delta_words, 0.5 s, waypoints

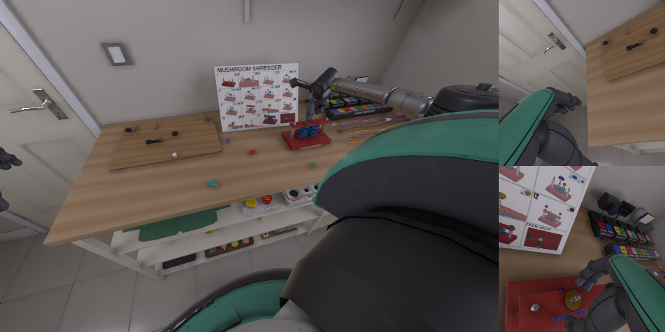R 273 402 660, 0 100 -2, 38 2 93, 44, tips 15 15 124, 24 73 125, 6 73 125, -10 40 64, -22 40 57. L -435 248 182, 0 100 0, 60 0 -80, 96, tips 15 12 123, 21 -106 124, 4 -106 125, -13 -107 122, -28 -104 102. Base. Head -37 46. Camera 527, 2 74 68, 100 -2 0

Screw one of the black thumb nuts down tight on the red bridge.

R left 85 up 9 near 30 ccw 12 open 1t500502500i500503500m500503500r500500501l501500502 L right 0 B500500500 E500499
